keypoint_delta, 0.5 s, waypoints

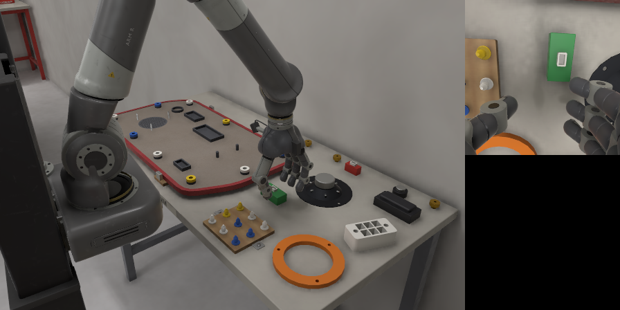R 114 574 872, 4 100 3, 81 -5 59, 60, tips 0 -43 176, 30 40 178, 0 40 178, -30 40 178. Base. Camera 1516, -1 48 87, 100 2 0

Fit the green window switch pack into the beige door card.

R495514530505500502497500497t500500500i500500500m500500500r500500500 B500500500
